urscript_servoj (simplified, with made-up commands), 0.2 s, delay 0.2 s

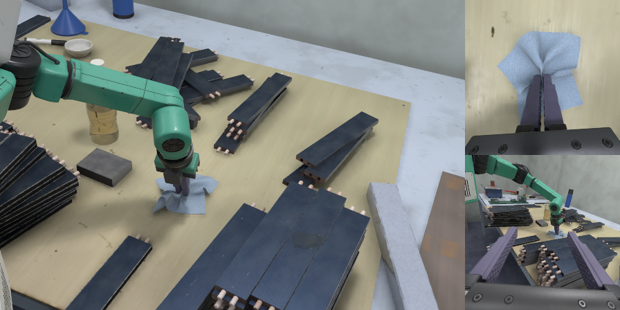R joints 35 60 -45 89 -27 79 -98, 410 -103 292, -16 98 -7, 99 17 4, 80. L joints 71 74 -94 77 -111 56 68, 461 456 17, 21 29 -93, 81 -59 0, 3. Torso joints 777. Camera 183 -310 755, 36 70 -61, 91 -40 8
right: servoj([0.6087, 1.0515, -0.7902, 1.5583, -0.4708, 1.3774, -1.7144])
right: rq_move(0)
left: servoj([1.2318, 1.2835, -1.6489, 1.3358, -1.9412, 0.9852, 1.1797])
left: rq_move(244)
set_torso([0.777])

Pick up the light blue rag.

right: servoj([0.6074, 1.0530, -0.7893, 1.5603, -0.4701, 1.3769, -1.7148])
left: servoj([1.3358, 1.4053, -1.5643, 1.4807, -1.9143, 1.1445, 1.0700])
left: rq_move(237)
